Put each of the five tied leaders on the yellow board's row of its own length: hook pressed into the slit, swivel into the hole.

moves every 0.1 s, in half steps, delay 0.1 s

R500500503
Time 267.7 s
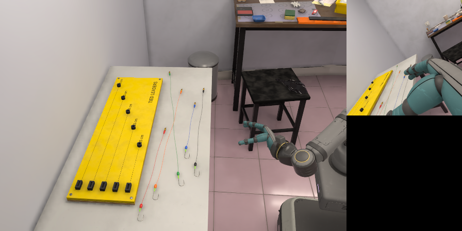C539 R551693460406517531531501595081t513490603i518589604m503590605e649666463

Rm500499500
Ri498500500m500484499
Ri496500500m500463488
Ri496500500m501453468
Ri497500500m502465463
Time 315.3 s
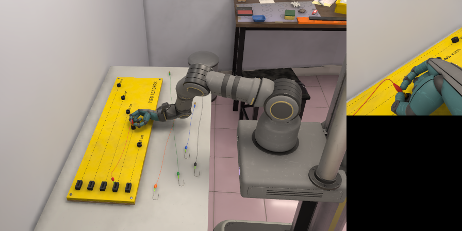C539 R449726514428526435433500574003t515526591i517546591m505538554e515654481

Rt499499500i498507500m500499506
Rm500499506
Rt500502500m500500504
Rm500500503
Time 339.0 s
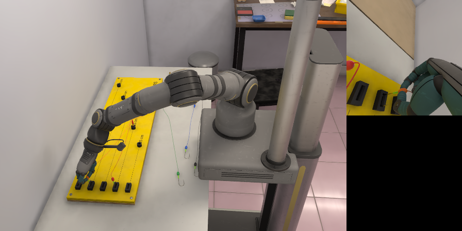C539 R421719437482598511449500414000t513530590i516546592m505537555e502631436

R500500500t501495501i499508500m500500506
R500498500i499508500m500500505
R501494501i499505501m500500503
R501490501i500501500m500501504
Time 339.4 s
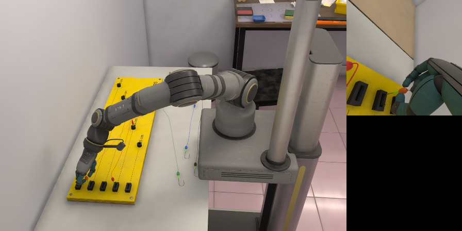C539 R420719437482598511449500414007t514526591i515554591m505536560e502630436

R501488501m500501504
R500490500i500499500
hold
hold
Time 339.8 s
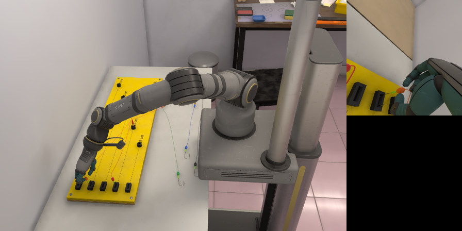C539 R421717437483598511449500414009t514525591i515554592m505537564e503629436

hold
Rm499500500
Rm499500499
Rm500500499
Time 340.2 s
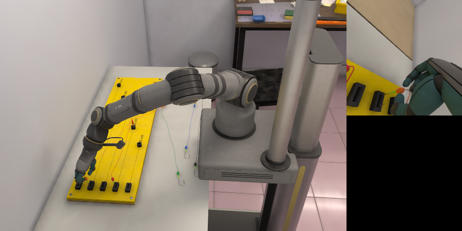C539 R420717437483598511449500414008t514525591i515554592m505537564e503629436

R496500499m500500499
R490502496t500501500i500498500
R489502495t500505500i500495500m500500499
hold
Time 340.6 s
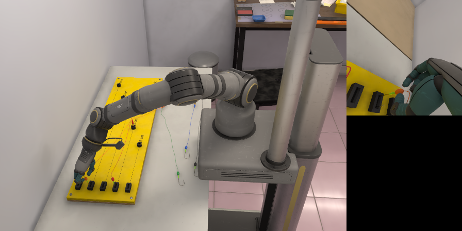C539 R420717436482598511449500414007t514525591i515553592m505537563e502630436

Ri501495500
Ri501495500
Rt500502500i501495500
Rt500503500i500495500
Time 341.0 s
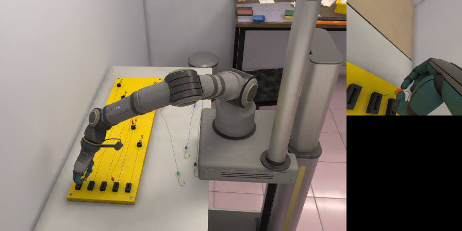C539 R419718436483598511449500414000t514529591i516547592m505537562e502630436

Rt500500499i500498499
Rt501505497i501495497m500500499
R501500504t501506496i501494496m500500498
R504500507t501507497i501493497m500500497
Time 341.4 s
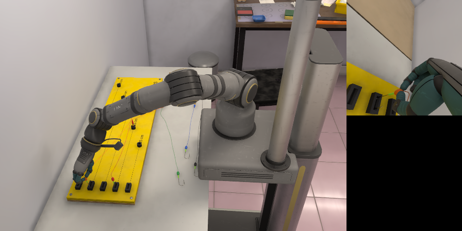C539 R419717436482598511449500414000t514529591i516545592m505537562e502630436

R506500508i501493496
R507500510t501508496i502492496m500500497
R506506508t501509495i502492495
R503510506
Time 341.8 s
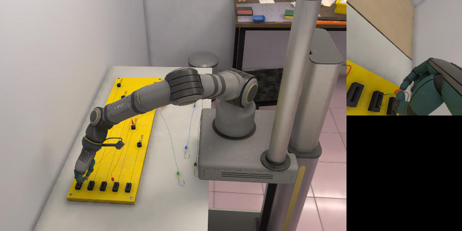C539 R420717437482598510449500414000t515529591i518545592m505537558e502630436

R501516504500498500500t501511495i499492495m500500499
R500518503
R500520503
R499522504t502511495i496492495m500500499
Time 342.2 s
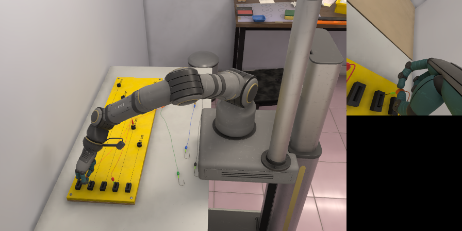C539 R420719437482598510449500414000t514533589i520541590m505537557e502630436

Rt502508496i498494497m500500499
Rt502509495i499492495m500500498
hold
Rt502506497i501493496m500500498
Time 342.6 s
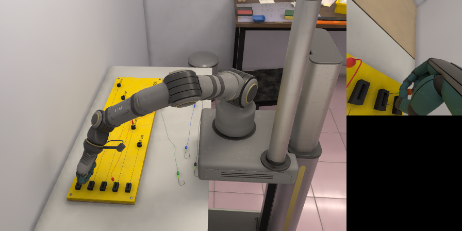C539 R420721437482598510450500414000t513534589i516542591m505537555e501631436

hold
Rm500501498
hold
Rt502505498i500495497m500501500
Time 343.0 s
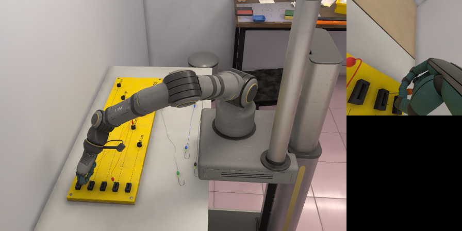C539 R420721438482598510449500414000t514534589i517541591m505538553e501631436

Rt501499500i499501499m500499504
Rt501493501i499509500m500499507
Rt500491501i498512501m500500505
Rm500500505
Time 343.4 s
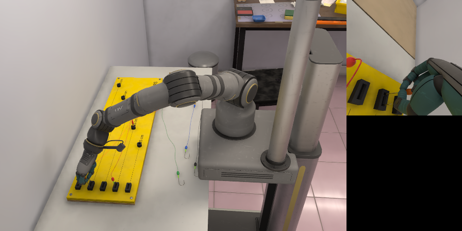C539 R420721437482598510449500414000t514531590i516546590m505537558e501631436

Rt500496501i498506501m500499504
Ri499502500m500499504
Rm500500503
Rm500501503
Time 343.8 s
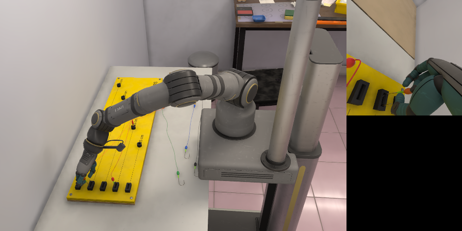C539 R420720437482598510450500414007t514525591i515554592m505536561e501631436

Rm500501503
R500498503
R501492501
R501486501
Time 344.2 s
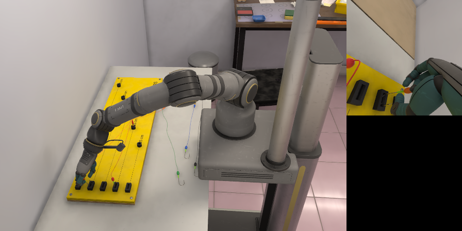C539 R420720437482598510450500414008t514525591i515554592m505537563e501631436

R501480501
R501482501m500500499
R501488501m500500498
hold
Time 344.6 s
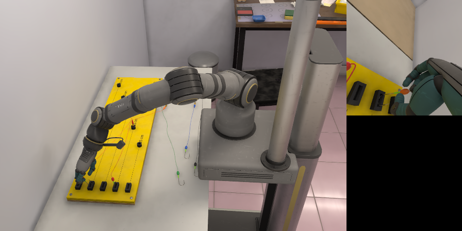C539 R420717437482598510449500414008t514525591i515554592m505537564e502629437

hold
hold
hold
hold
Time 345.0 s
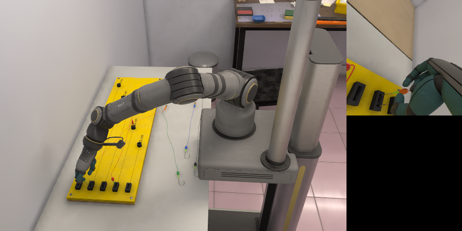C539 R420717437482598510449500414008t514525591i515554592m505537562e502629437

R499490501
R497482500501502499500
R490478499504502487500
R483480498508502474500
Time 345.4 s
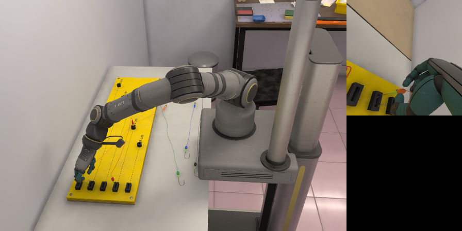C539 R420715437483598511449501414008t514525591i515554592m505537562e503628437

R475486500511500463500
R475492500512500462500
R482496502509500470500
hold
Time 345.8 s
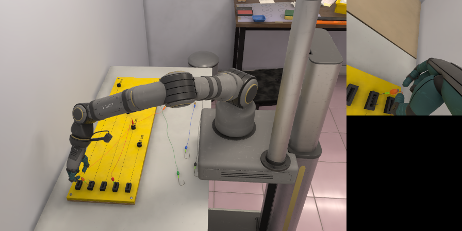C539 R417713437502599517451516414008t514525591i515554592m505537562e498633438

hold
hold
hold
hold
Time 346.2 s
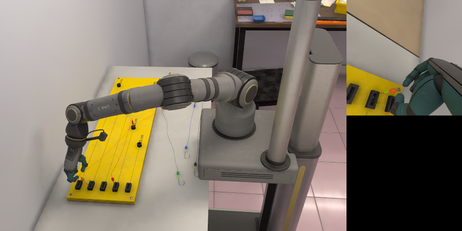C539 R416713437507598518451519415008t514525591i515554592m505537562e496636439

R501508499
R503516497
R503524497
R501526499
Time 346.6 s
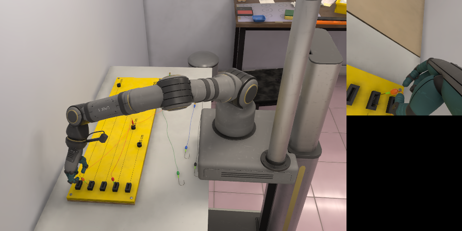C539 R417715436507598518451519415008t514525591i515554592m505537562e496637439

R501524501
R501518501
R501510501
hold
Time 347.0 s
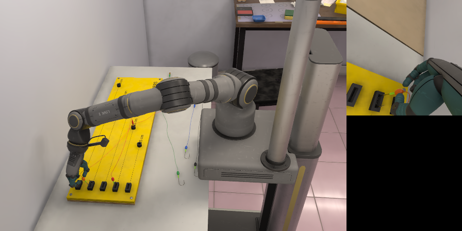C539 R417719436507598518451519415008t514525591i515554592m505537562e495638439

R500502503
Rt500502500i500497500
Rt500504499i500495500
hold
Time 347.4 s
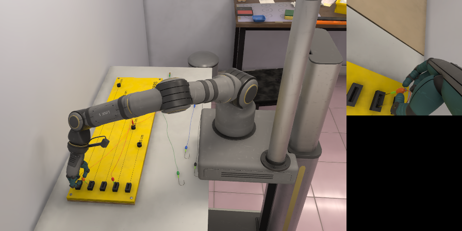C539 R417719436507598518451519415007t514526591i515553592m505537562e495639439

Rt500503500i501495500
Ri501495500
Rt500502500i501495500
Rt500499499i500499499
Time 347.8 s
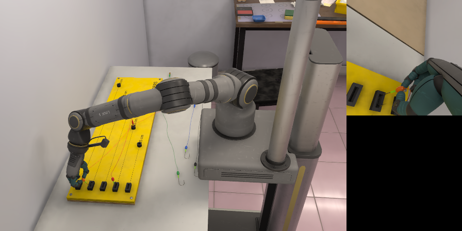C539 R417719436507598518451519415001t515529591i516547592m505537562e495639439

Rt500502498i500497498m500500499
Rt501506497i501494496m500500497
Ri501494497
Rm500500497
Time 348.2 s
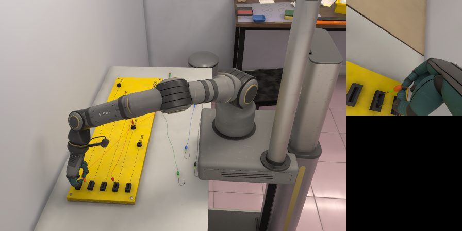C539 R417719436507598518451519415000t515532589i516543590m505537560e495639439

Rt500501500i500499500m500500497
R501498501499500501500t499502502i500498502m500500503
R504498504497500509500i500498501
R510496507495500517500t500504501i501497500e521476487
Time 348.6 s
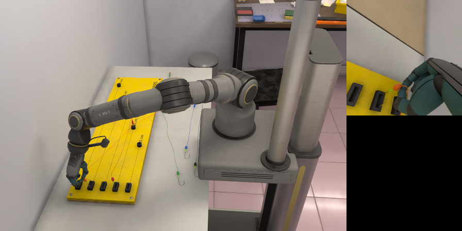C539 R417719436506598518451519415000t514533590i516542591m506537560e495639439

R514496508492500526500t501505500
R519496510491500530500t500506499
R519498510491502530500t500506499
R514498508t501506499i500496498
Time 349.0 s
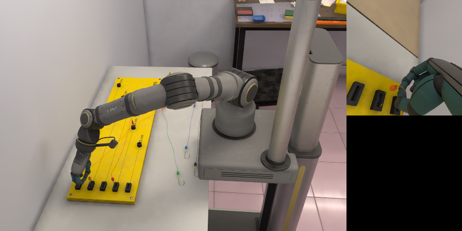C539 R419719437492599513449507414000t514535592i517542592m505537562e499634437

Rt501503498i499497498
R503498503500500503500t502506496i500494496m500500499
Rt502508494i501492494m500500497
hold
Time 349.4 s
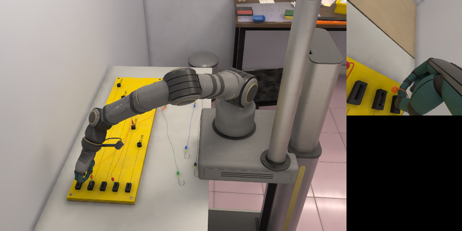C539 R420719438486598512448503414000t514535592i516543592m505537561e501630437

Rm500500497
Rm500500497
Rt501507496m500500498
Rt501502497i500499497m500500501
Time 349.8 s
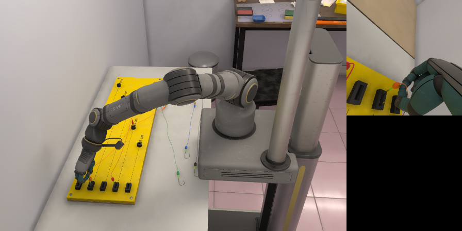C539 R420719438485598512448503414000t514535591i516543592m506537558e501630437

Rt500494499i499507499m500499504
Rt500490500i498511500m500500505
Rm500499503
Rm500500502
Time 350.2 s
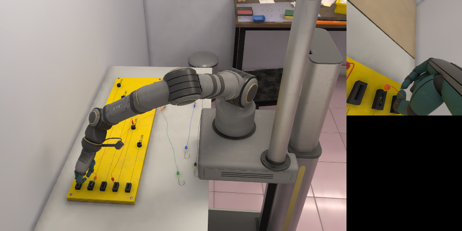C539 R420719438486598512448503414002t514529590i515550591m506537561e501630437

hold
hold
hold
hold
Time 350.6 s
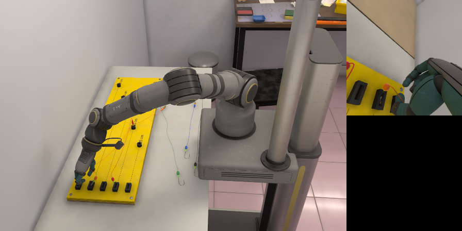C539 R420719438486598512448503414007t514525591i515554592m506536563e501630437

hold
R501494501500500503500
R501492501499500504500
R501490501497500506500
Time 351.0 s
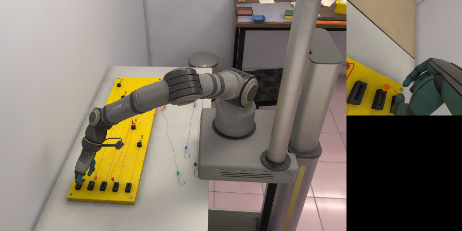C539 R420718437485598512448502414007t514525591i515554592m506536563e501630437

R501492501
hold
R500496500500498503500
hold
